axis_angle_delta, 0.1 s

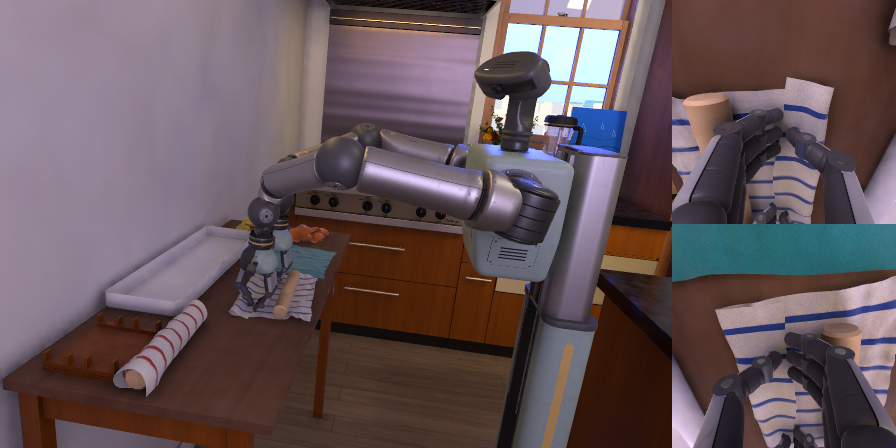R 630 -103 22, 4 0 -100, -100 0 -4, 3, tips 0 -11 145, 23 10 146, 0 10 147, -23 10 147. L 628 69 20, 5 0 -100, 100 0 5, 3, tips 0 11 145, 23 -10 146, 0 -9 146, -23 -10 146. Base. Camera 315 1155 545, 11 -96 -27, -99 -14 8

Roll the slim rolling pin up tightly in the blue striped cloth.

right position: 0.1 0.0 -0.4; rotation: -0.09 1.00 -0.02 1.0; gripper: 0.4; thumb: 0.0 -0.1 0.0; index: 0.0 0.1 0.0; middle: 0.0 0.0 0.0; ring: 0.0 0.1 0.0
left position: 0.0 -0.1 -0.3; rotation: 0.11 0.99 -0.11 0.9; gripper: 0.3; thumb: 0.0 0.0 0.0; index: 0.0 0.0 0.0; middle: 0.0 0.0 0.0; ring: 0.0 0.0 0.0
base: 0.0 0.0 0.0
